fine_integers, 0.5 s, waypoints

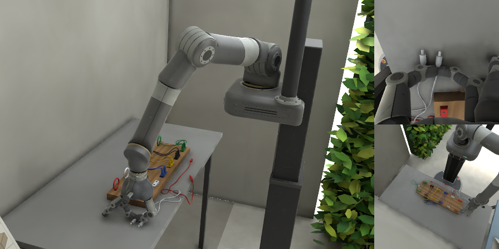R 393 389 5, 2 0 -100, 100 -8 2, 0, tips 0 -8 159, 30 115 165, 0 11 161, -30 116 165. Base. Camera -93 1482 851, 26 -89 -37, -95 -30 6
39259,38864,457,23020,21185,172,0,0,-828,15854,3034,11480,16483,0,1089,16051,-3034,11557,16476,0,0,0

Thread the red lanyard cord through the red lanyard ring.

39072,38753,107,23166,21340,-179,0,0,-433,15549,3034,11952,16131,0,311,15653,-3034,11882,16221,3,0,1
